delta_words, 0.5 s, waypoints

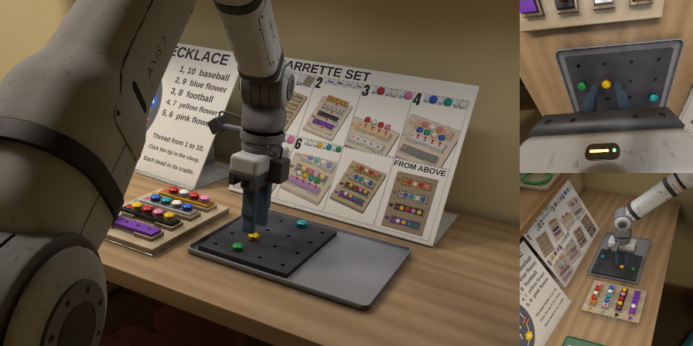R 21 374 892, -1 100 -1, 48 1 88, 30. Camera 419, 2 31 95, 100 -8 0

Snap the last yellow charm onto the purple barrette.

R left 1 down 18 near 1 tipaway 0
